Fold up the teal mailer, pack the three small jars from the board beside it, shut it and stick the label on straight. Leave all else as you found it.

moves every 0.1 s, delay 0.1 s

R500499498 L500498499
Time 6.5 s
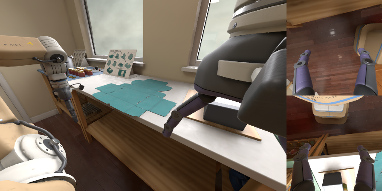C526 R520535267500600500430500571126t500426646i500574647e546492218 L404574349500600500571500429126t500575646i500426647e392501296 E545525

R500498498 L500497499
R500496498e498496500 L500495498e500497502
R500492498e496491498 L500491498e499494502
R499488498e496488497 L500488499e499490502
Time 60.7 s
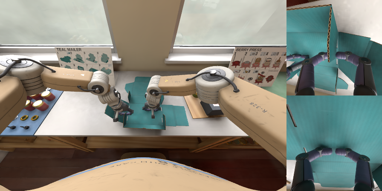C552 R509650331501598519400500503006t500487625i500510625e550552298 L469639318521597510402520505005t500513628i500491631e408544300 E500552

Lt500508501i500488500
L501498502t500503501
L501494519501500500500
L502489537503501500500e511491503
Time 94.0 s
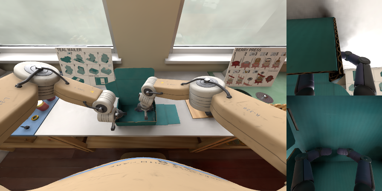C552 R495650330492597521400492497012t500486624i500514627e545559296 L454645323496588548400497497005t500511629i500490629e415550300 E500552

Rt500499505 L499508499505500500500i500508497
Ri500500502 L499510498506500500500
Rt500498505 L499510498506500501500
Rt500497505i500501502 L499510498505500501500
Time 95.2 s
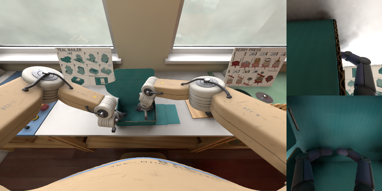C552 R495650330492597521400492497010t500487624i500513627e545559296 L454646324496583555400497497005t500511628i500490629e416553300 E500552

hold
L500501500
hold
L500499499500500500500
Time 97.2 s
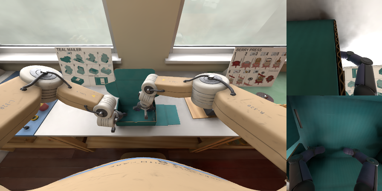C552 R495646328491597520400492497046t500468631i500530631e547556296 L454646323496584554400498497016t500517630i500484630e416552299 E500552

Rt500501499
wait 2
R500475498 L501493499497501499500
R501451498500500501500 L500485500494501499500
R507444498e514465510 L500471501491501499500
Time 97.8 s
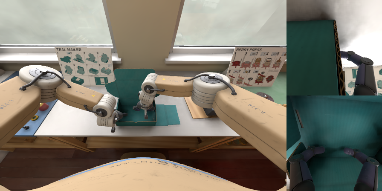C552 R495642328491597521400492497046t500468630i500531631e548554297 L454645323497585553400498497018t500518630i500483630e415551299 E500552

R515448497500500501500e522458509 L502462502489501499500
R532460494499500503500e537459509 L514465505486501499500
R547472490498499504500e556469505 L527474509484501499500
R555482489497499505500e565484499 L537488511485500500500
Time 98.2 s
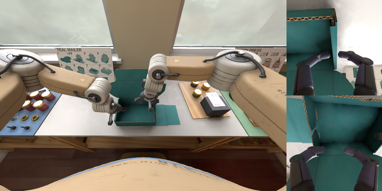C552 R502621327488597521401489497046t500468630i500531631e560538301 L456632324499592538400500499018t500518630i500483630e412539300 E500552

R556485490497499505500 L538501511487500500500
R556491491497499505500 L528520507492500499500
R556498493498499504500 L516534504496500499500
R553511497 L507541502
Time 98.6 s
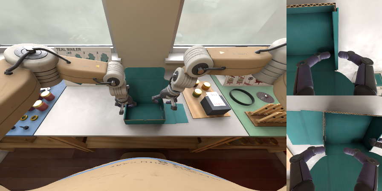C552 R524614323480596518402481496046t500468630i500531631e587533298 L469633328500598520400500499019t500518630i500483630e424539301 E500552

R547522500 L504540501e515526495
R537534501500500498500 L501531501
R527544500500501496500 L500521500
R516548499500501496500 L497517498i500499503
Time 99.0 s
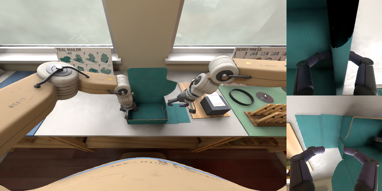C552 R545625323479596517402480495046t500468630i500531631e605540289 L472649330500598518400500499018t500518630i500484628e431550300 E500552

R507546500500501497500 L497520498t500498501i500499504
R502531501 L497520498t500496501i500502503
R499498501500500500500 L499500501500500500500t500493501i500505503
Li500506503
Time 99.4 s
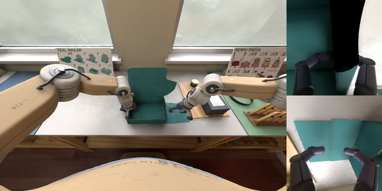C552 R550643325483597517401484496046t500468630i500531631e603550290 L473651331501598519400501499018t500519626i500484623e431552301 E500552

hold
R499497497 Lt500496499i500504501
hold
Lt500496499i500503501
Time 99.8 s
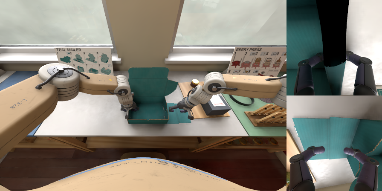C552 R550640324483597516401483496046t500468630i500531631e605548288 L473650331501598519400501499008t500514627i500489625e431551300 E500552

L499500497t500495499i500503501
L499499497
L499498498
Lt500496499i500503501
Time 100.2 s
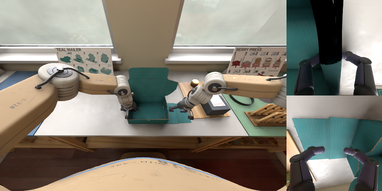C552 R550640323483597516401483496046t500468630i500531631e605548288 L473650331501598519400501499005t500512628i500490626e430551300 E500552

R500498499 L498497499
R500497499 L498496498i500504500
R500497499 L492496497t500496499
R500497499500501499500 L484496496t500498500i500503500
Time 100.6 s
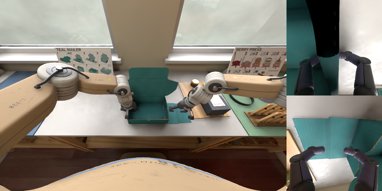C552 R550639323483597517401483496046t500468630i500531631e605548288 L472649330501598519400501499005t500512629i500490628e430550300 E500552

R500497499 L477497495i500501501
R500497499 L472498494i500501500
R501497499 L469498494
R501497499501500499500 L469498494i500503499
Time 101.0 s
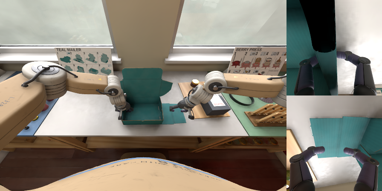C552 R551639323484597517401484497046t500468630i500531631e605548288 L462649328501598519400501499006t500512630i500489629e421549300 E500552

R501497499 L478499495
L491499497
hold
Lt500498499
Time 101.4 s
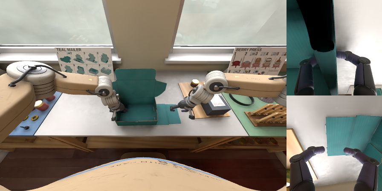C552 R551638324485597517401485497046t500468630i500531631e605547288 L455648327501598519400501499006t500512630i500489629e412549299 E500552

Li500502499
hold
Le503497501
R498498498 L499499500
hold
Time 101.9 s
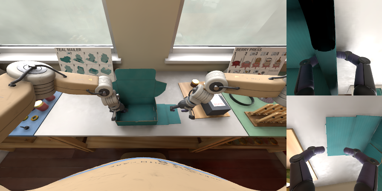C552 R551638324485597517401485497046t500468630i500531631e605547288 L455648327501598519400501499006t500512630i500489629e413548300 E500552

R498499499 L499499499
hold
hold
R500498499 L498498499t500499500
